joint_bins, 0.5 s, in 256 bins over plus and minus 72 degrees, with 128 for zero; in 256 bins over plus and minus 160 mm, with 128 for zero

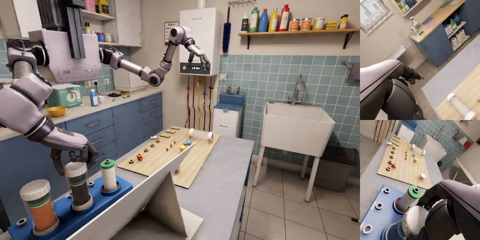R joints 55 17 55 48 -103 -73, 639 -334 186, 0 0 -100, 28 96 0, 49, tips 15 12 124, 23 76 125, 5 76 125, -11 40 61, -27 38 56. L joints 57 26 95 27 -115 2, 592 425 423, 0 0 -100, -100 0 0, 96, tips 15 12 123, 26 -105 124, 5 -106 125, -16 -106 122, -40 -102 103. Torso joints 795. Base. Camera 1149 -539 496, -54 77 -33, 82 57 1

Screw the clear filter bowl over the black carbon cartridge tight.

99 121 177 85 154 222 93 128 128 128 128 128 128 128 128 128 128 129 125 128 128 127 128 128 128 128 128 128 255 128 128 128 128 128 128 128 128 128 128 128 128 128 128 128 128 128 128 128
